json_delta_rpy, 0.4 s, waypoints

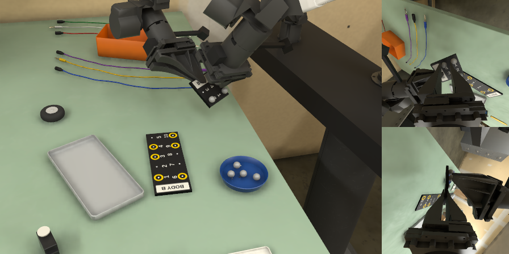R 448 -72 99, -15 84 -52, -28 47 84, 5. L 406 -51 102, 29 -46 -84, -10 86 -50, 21. Camera 776 644 563, -32 -73 -60, -93 38 3

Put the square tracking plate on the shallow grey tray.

{"right": {"position": {"x": 1.7, "y": 0.8, "z": 0.5}, "rotation": {"roll": 0.5, "pitch": -0.5, "yaw": 0.0}, "grip": 0.00}, "left": {"position": {"x": -2.8, "y": 14.5, "z": 24.7}, "rotation": {"roll": -1.6, "pitch": -8.8, "yaw": -7.7}, "grip": 0.95}}
